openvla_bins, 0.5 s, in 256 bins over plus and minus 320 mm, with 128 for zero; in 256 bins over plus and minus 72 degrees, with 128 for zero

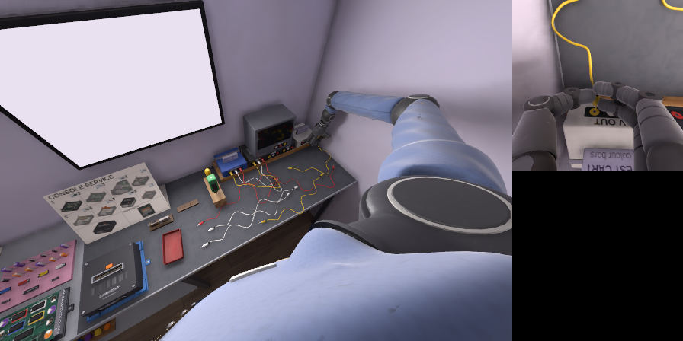R 417 -197 1234, -5 53 85, -89 37 -28, 0, tips 0 -14 161, 15 2 159, -15 11 162. Base. Head -29 52. Camera 927, 0 -62 -79

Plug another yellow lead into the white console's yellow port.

128 127 130 128 128 128 0 128 128 128 128 128 128 128 128 128 128 128 128 128 128
